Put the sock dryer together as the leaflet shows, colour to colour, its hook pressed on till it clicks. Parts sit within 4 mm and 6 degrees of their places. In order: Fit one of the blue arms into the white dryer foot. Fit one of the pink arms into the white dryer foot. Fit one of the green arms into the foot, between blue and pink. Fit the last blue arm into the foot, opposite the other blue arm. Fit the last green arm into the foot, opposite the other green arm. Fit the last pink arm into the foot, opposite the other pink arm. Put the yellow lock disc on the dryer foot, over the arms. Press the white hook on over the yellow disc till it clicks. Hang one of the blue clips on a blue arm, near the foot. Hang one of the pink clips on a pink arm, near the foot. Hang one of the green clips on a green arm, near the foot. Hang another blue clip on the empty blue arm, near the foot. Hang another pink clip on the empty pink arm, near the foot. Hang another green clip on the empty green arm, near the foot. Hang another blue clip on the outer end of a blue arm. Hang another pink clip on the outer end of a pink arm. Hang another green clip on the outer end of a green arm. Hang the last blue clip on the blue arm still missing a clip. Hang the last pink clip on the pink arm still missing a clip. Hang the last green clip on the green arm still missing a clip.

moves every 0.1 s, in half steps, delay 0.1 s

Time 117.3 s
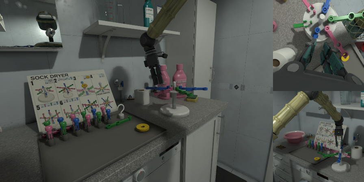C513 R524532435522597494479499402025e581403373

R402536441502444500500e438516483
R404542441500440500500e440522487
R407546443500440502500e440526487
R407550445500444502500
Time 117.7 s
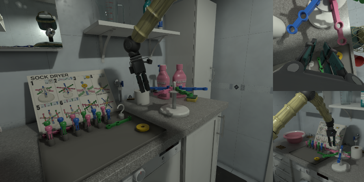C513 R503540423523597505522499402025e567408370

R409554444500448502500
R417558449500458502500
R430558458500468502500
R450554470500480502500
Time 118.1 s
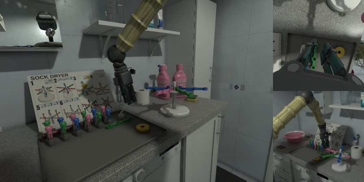C513 R484552411520597512555499416025e554417368

R467548480500488502500
R485534492
R496522497
R500512500
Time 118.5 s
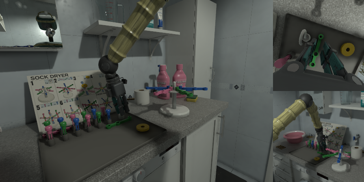C513 R478561408518597514561500421025e549423368

R500508500
R500502500
hold
hold
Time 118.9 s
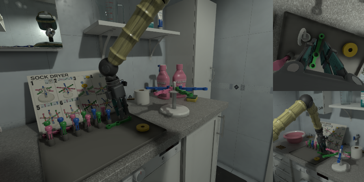C513 R478563408518597514561500421025e549423368

hold
hold
R502500500
hold
hold
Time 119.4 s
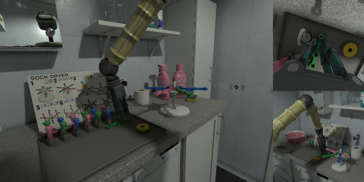C513 R478563408518597514561500421025e549423368

hold
R502512500
R506524501
R504528502500498500500
R502526500
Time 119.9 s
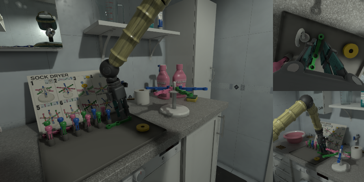C513 R479566408518597514561500421025e548426369

R500522498
R500516498
R500510500
R500508500
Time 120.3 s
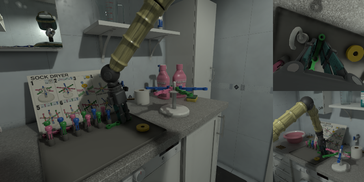C513 R479571408518597514562500421025e547428370

hold
hold
R500498498500500500476
hold
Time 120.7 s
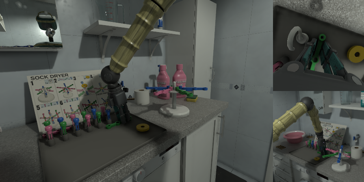C513 R479572408518597514562500421025e547428370

hold
hold
hold
hold
R500480500
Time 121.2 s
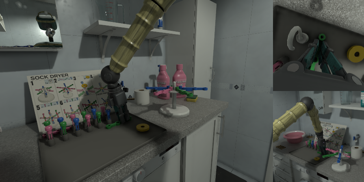C513 R479571408518597514562500421011e547428370

R502458500
R509426505500494500500e529448490
R517404510500482500500
R533392522500462500500
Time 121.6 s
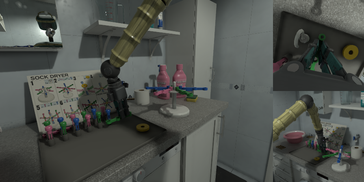C513 R480560409517597515565500424011e553418368

R548396532500444498500
R555414538500428498500
R553436538500418498500
R548456534500414500500
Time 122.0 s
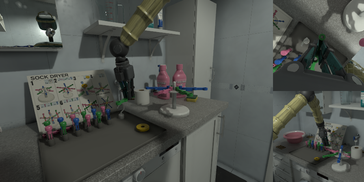C513 R491539416509597521592500462011e576406373

R544466531502414500500
R544474531502414500500e610506541
R544478529500414498500
R542480527500414498500
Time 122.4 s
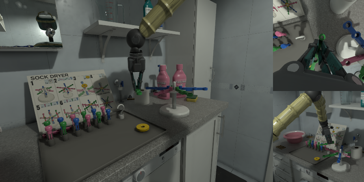C513 R501532423494597522596500527011e602407383

R539484525500414500500
R539488525500416500500
R537490524500422500500
R535490522500422500500
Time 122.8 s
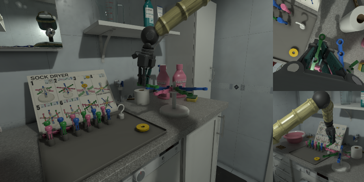C513 R510529429482597514561500579011e625419392

R535492522500420500500
R535492522502422500500e568570526
R537492524502422498500
R537494524500420498500
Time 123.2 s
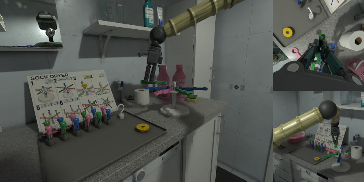C513 R517527433477597502506500600011e640433397

R535492522500418500500
R537494522500418500500
R541494525500414498500
R546494527500414498500
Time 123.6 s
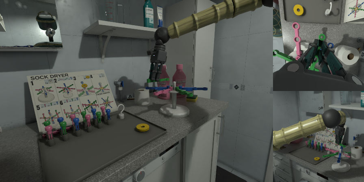C513 R526525439480597488446500584011e645442400

R546494529500414498500
R546496529502418498500
R544498527502424498500
R541500525502432498500
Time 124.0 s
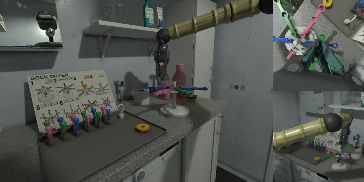C513 R537524445491597478407499536011e646447401

R539502525502442498500
R537508524500450498500
R535516522500458498500
R528520519502470498500
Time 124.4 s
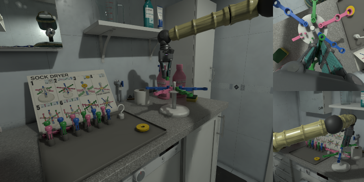C513 R545526451501597476400499495011e645450402

R517520510502482500500
R506518501
R500512498
R498506498
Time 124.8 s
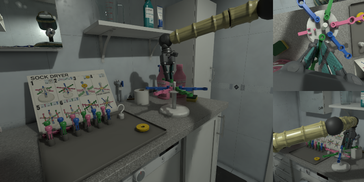C513 R549530453503597477401500483011e646451402

hold
R500500498
hold
hold
hold
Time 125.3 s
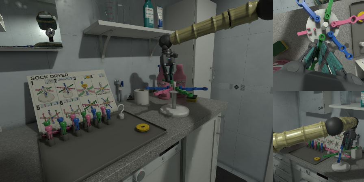C513 R548531453503597477401500484011e646451402

hold
R498498498
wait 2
R499502494500498500500
R499506492
R499514494
R500522498
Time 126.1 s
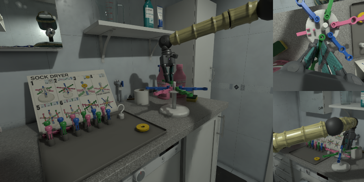C513 R548532452504597477402500483011e646452402

R500522500498500500500
R498520498
R498516498
R500510496
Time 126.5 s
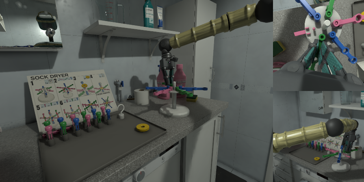C513 R548537453504597476402499483011e645454403

hold
hold
R498500498500500500510
R498500498500500500507
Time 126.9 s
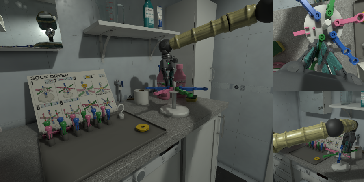C513 R548538452504597476402499482012e645454403

hold
R500498498
R500494498
R500480498
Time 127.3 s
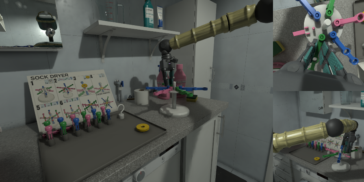C513 R548538452504597476402499482019e645454403

R494464497
R472460487502498500500
R445464476502496500513
R413476466504494500500
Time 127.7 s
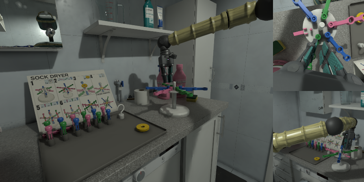C513 R543530450504597477402499481021e642451403

R391490461504492500500
R382500456504488500500
R382506454506488501500
R384510456506488503500
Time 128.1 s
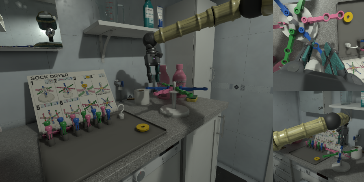C513 R518530441506598481404501474032e622448403

R384512456506486503500
R384516456508486503500
R384518456509486505500
R386518455509484505500
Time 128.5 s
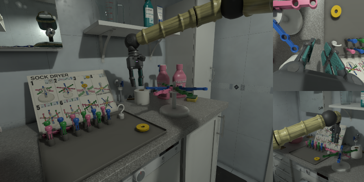C513 R492533432506599486407500464032e600449402

R384516456509484505500
R382516456507484505500
R384518456506486503500
R384518456509486505500e395512462
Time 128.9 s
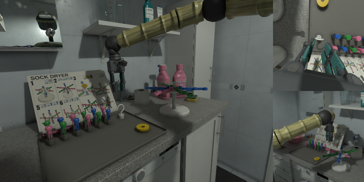C513 R467537422505600492412500453032e577452396

R384518458509486505500
R384516458507486505500
R386518457507488505500
R384524458507488505500
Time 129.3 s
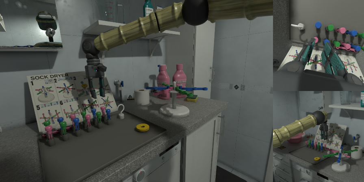C513 R441541413502600497417500444032e554458386

R391530461506490503500
R405548465504492503500
R428568474
R458572487502498504500
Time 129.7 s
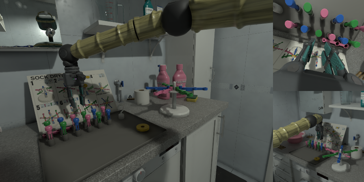C513 R420551405501600499421500439032e533471372

R479566494
R496546500
R500528502
R500514502
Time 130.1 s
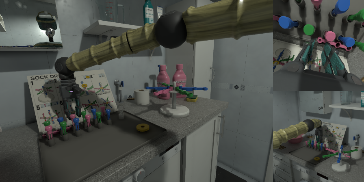C513 R418562405500600499421500439032e530478369

R500508500502500500500
hold
hold
hold
hold
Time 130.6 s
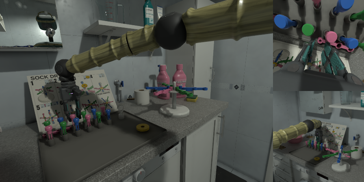C513 R418563405500600500421500439032e529479369

hold
R502500502
hold
hold
hold
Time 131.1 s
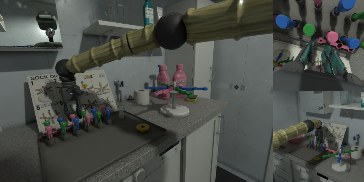C513 R418563405500600500421500439032e530479369

R500512496
R501526494500498500500
R502528496
R500522500
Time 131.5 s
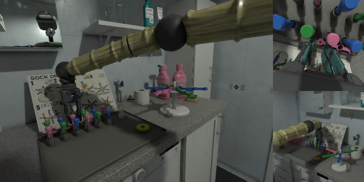C513 R418568404500600500421500438032e530481369

R500514500
R500508498
hold
R500500500
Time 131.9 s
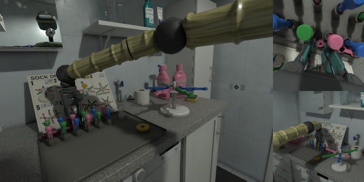C513 R418570404500600500421500438032e529483369

R500500500500500500469
hold
hold
hold
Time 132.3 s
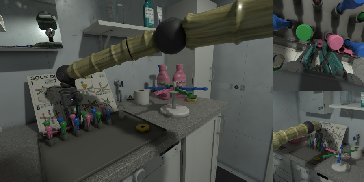C513 R418570404500600500421500438018e529483369

R500498500
hold
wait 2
R500482500
R500462500
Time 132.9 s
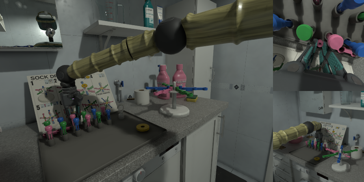C513 R418569404500600500421500438018e529482369

R500438500
R502426498e509450505
R506416497500502500500
R515418492498506500500
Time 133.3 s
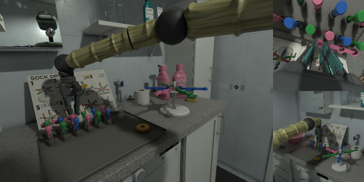C513 R418553404500600501421500439018e532471371

R540432483498516500500
R567446472498530500500
R592462461498548500500
R605476455498562500500e599418551
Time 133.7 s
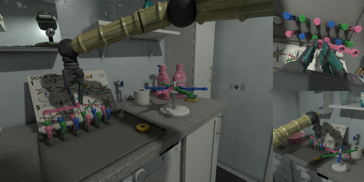C513 R432541398499600501409500458018e548455381

R611488452496572498500e595422539
R611496450496578498500
R611502452496582498500
R609504453496582498500
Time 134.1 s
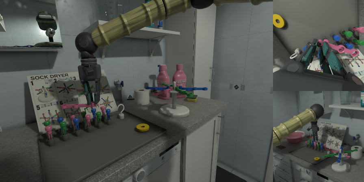C513 R456540388499600501401499514018e568438388

R609506453496580498500e573438507
R611510452498576498500
R601524456498564500500
R590544461498552500500
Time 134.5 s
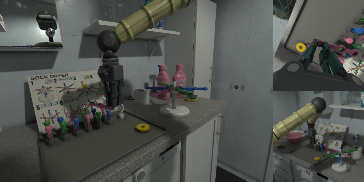C513 R479542378499600501423499564018e584426389

R567564472498536498500
R546574480498520498500
R527574487500510498500
R515566490500506500500e478520503
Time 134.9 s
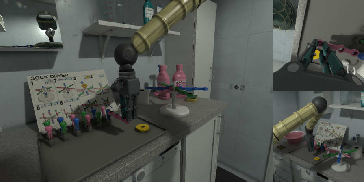C513 R490558373500600500437500578018e585428390

R507554495
R506546497
R502534500
R500522500
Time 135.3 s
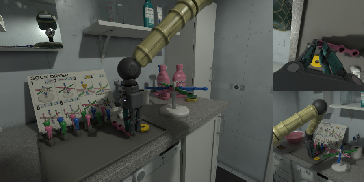C513 R492568372500600500438500578018e581432391

R500512498
R500506498
hold
R500500500
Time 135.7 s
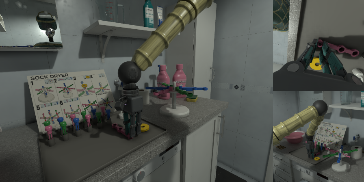C513 R492570372500600500438500578018e581433391

hold
hold
R500500498500500500510
R500500500500500500508
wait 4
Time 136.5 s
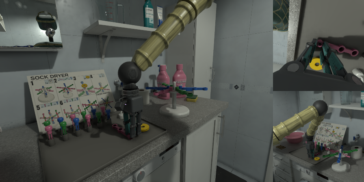C513 R492570372500600500438500578026e581433391

R500490498
R500472498
R496460500500488500500
R491456505496470502500
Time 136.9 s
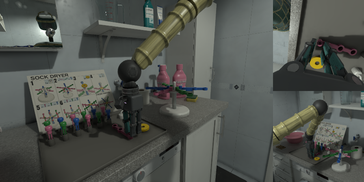C513 R492566372500600500437500578026e583431391

R487464508495452505500
R487478510493438505500
R487486508492432503500
R487490506492432503500
